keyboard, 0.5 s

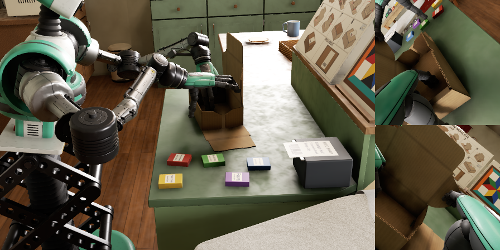R 54 465 1160, 38 92 13, 87 -40 29, 96, tips 15 -29 113, 21 122 113, 4 123 115, -13 123 111, -29 119 91. L 39 548 1384, 9 99 5, -16 -3 99, 90, tips 15 6 125, 24 -100 125, 6 -98 125, -10 -40 66, -21 -39 59. Base. Camera 567, -2 42 91, 100 5 0

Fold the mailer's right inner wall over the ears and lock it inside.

R> d30 r1 s12 L> z6 middle 0 -1 0
